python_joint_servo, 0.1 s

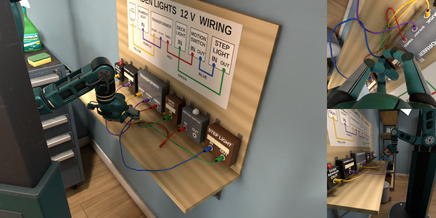R joints 61 -17 131 0 -112 -23, 250 -225 103, 52 -41 -75, 59 -46 66, 21, tips 0 29 104, 12 7 150, -11 7 149. Torso joints 831. Base. Camera -538 -442 690, 82 11 -56, 15 -99 3
arm.servo_j([1.061, -0.299, 2.285, 0.007, -1.958, -0.398])
arm.gripper.move(0.021)
arm.move_thumb(0.000, 0.029, 0.104)
arm.move_index(0.012, 0.007, 0.150)
arm.move_middle(-0.011, 0.007, 0.149)
torso.move(0.831)
base.move(0.000, 0.000, 0.000)

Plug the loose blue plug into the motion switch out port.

arm.servo_j([1.242, -0.225, 2.210, 0.002, -1.951, -0.433])
arm.gripper.move(0.006)
arm.move_index(-0.002, -0.001, 0.141)
arm.move_middle(0.002, -0.001, 0.141)
